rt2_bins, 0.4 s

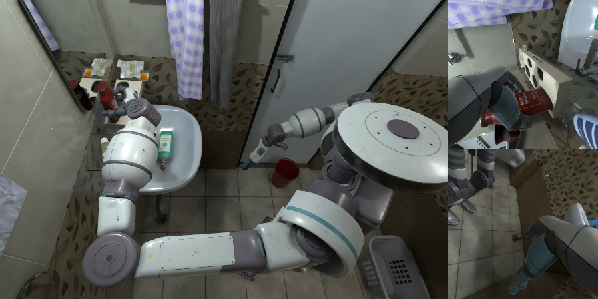R 376 -265 767, 33 -15 -93, 2 99 -15, 119, tips 21 -14 152, 30 130 154, 6 130 155. L 857 207 1251, 76 47 -45, -52 85 0, 59, tips 22 -17 153, 30 -97 155, 6 -96 155. Base. Camera 162 502 2008, 26 -48 -84, -78 -61 11

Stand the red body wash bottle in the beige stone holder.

0 128 128 128 128 128 128 0 128 128 128 128 128 128 128 128 128 128 128 121 128 128 128 161 128 129 129 128 128 128 128 128 128 128 128 128
